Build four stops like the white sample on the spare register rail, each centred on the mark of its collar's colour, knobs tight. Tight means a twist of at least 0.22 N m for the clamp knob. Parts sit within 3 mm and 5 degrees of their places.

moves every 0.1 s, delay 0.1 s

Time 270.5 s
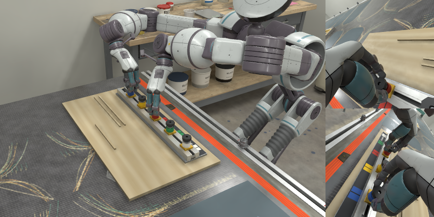C531 R465679594502600497550496413027t521531653i534580655m509577655e481643722 L493677547499600496517504598027t521468653i534421655m509419655e576600495

Rt501515497i499491498m500495497 Lt501488498m500505498
R500500501500504500500t502520495i498488497m500491496 L501499500500504500500t501485497i499508498m500506498e504496499
R501500500500514500500t502523493i498486496m500489495e506495512 L500499500500514500500e512497492
R501499500500525500500t502520494i498487496m499491496 L500499500500524501500t501485496i498508497
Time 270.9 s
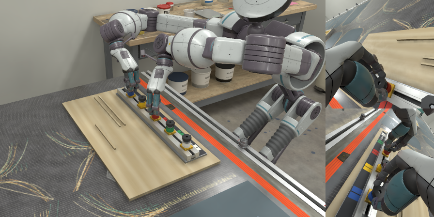C531 R465679594502600497546497411023t521535653i534579655m509577654e481643722 L493677548500600496522504597024t522465653i534421655m509421654e576599495

R501499500500534500500t503522494i498487496m499489496 L500500499500529501500t501482495i498510497m500507497e525504480
R500500499500539500500i497487496 L500500499500530500500t500480494i498511496m500508497
R500500500499540501500t505523493 L500499500501531500500t500478493i498512496m500508497e530505479
R500499500499539501500e509489515 L499500500501531501500t499479493
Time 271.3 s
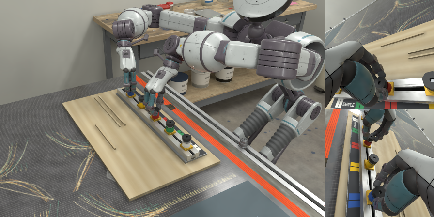C531 R465679594501600498499498400022t519534653i534578655m509577654e485640730 L493677548499600496559504581023t523464653i533421654m509421654e585600489

R500499500499538501500 L499499500501530501500
R500500499499538501500t506522494m500490496 L499499500501530501500
R500500499500540501500t507523493 L499500500501531501500e531515480
R500499499500543501500 L499500500501532501500t497479493
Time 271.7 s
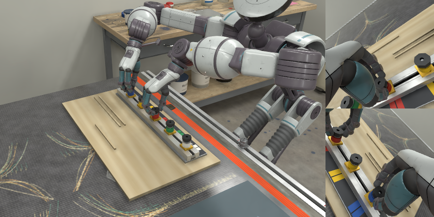C531 R465679594499600498446498416022t518534653i534578655m509577654e487636733 L493677547497600497587504549023t524464653i533421654m508422654e597604480

R500499499500545501500 L499499500501532500500
R500499499500545501500 L499499500501533500500e525513486
R500499499501545501500t511524493m499489495 L499500501501533501500t494479493i499512496
R500499499502545501500 L499500500502532501500
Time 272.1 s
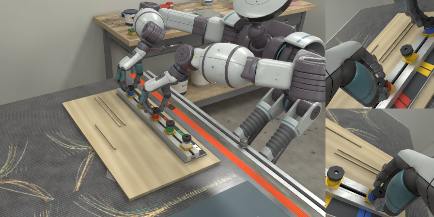C531 R465679594498600498407497464022t515535652i534576654m510577655e482634723 L493677548497600498600503504022t527464653i533421654m508422653e607609474

R500499498502541500500t513524494e483489448 L499500499502532500500t491479493
R500499498502537500500t515524493e488480454 L498500499501533500500e506508496
R501499499502527501500e493478466 L498499499501525500500t488479493i499510497e502513496
Rt519524493m498487494 L498499499501513500500
